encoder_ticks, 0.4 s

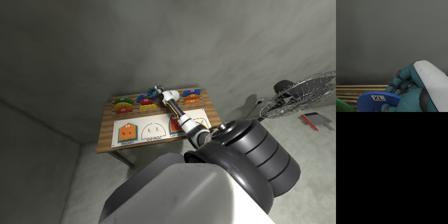R joints 16 18 79 46 -34 32, 611 -283 107, 47 68 -57, 85 -53 6, 17, tips 15 31 124, 21 63 125, 4 62 125, -13 63 121, -28 65 109. Torso joints 427. Base. Head -37 55. Camera 51 -48 727, 46 -35 -82, -60 -80 0
2229,2253,2946,2575,1657,2415,17,15,31,124,21,63,125,4,62,125,-13,63,121,-28,65,109,427,0,0,2048,1628,2670

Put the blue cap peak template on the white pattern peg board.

2229,2253,2946,2575,1657,2415,3,15,38,124,21,56,125,4,53,125,-13,54,122,-28,56,109,427,0,0,2048,1628,2669
